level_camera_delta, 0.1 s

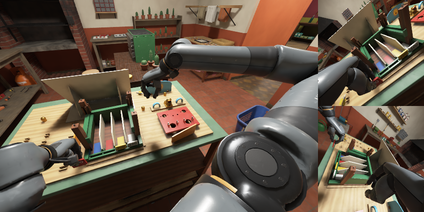R -34 308 450, -2 100 4, -96 -3 26, 13, tips 17 32 123, 25 62 125, 6 62 125, -13 41 66. L -302 434 215, 0 100 0, 30 0 -95, 1, tips 17 -37 124, 24 -55 124, 6 -54 125, -13 -42 56. Base. Head -39 40. Camera 553, 0 64 77, 100 0 0

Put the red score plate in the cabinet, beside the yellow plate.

R500501501500500500501t500500500i500500500m500500500r500500500 L544500539499504499499t502488496i500505499m500507496r500500500 B500500500
